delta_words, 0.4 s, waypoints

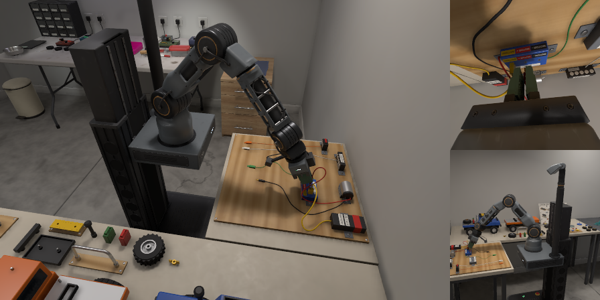R 270 641 640, 46 88 -8, 18 0 98, 7. Base. Camera 707, 0 63 78, 100 1 0

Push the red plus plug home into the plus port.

R right 1 down 9 away 1 tipaway 1 close 7 B500500500
